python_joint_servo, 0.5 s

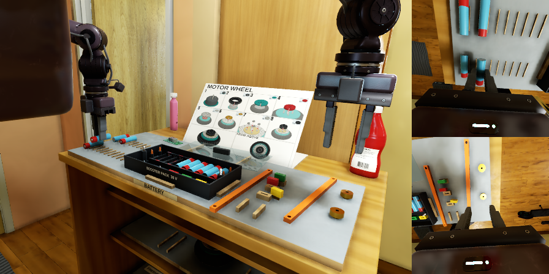R joints 131 57 -138 102 -74 18 129, 474 -350 157, 0 0 -100, 0 -100 0, 40. L joints 109 67 -123 115 -72 0 137, 409 310 64, 1 0 -100, 0 -100 0, 17. Torso joints 799. Base. Camera -25 -410 280, 78 57 -26, 59 -80 3
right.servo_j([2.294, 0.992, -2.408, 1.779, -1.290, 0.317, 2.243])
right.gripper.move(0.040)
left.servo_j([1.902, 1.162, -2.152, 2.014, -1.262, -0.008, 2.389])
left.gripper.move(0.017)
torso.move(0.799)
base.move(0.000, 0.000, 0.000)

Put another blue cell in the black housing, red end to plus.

right.servo_j([2.290, 0.991, -2.409, 1.778, -1.286, 0.316, 2.243])
left.servo_j([1.916, 0.969, -2.009, 2.039, -1.295, 0.131, 2.622])
left.gripper.move(0.000)
torso.move(0.800)
